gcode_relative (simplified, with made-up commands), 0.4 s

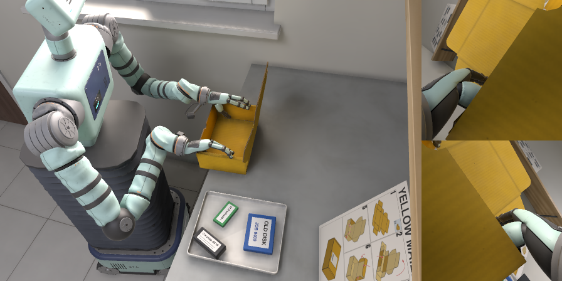R 467 -122 55, 67 -23 -70, 71 -5 70, 81, tips 24 -8 103, 18 89 104, 4 85 106. L 518 94 54, 69 -3 -72, -70 23 -68, 81, tips 18 8 103, 18 -89 104, 3 -88 106. Base. Camera 568 -804 952, -12 64 -76, 99 7 -9

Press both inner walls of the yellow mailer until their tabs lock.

T1 G91 G1 X3.7 Y-0.7 Z-6.9 A0.2 B8.2 C0.3 S66.6
T1 M100 (thumb) -0.3 1.1 0.2
T1 M100 (middle) -0.7 2.7 0.0
T2 G91 G1 X4.5 Y-0.2 Z-7.1 A2.9 B6.9 C0.6 S80.6
T2 M100 (thumb) -2.0 -0.2 0.0
T2 M100 (middle) -0.2 -1.0 0.0
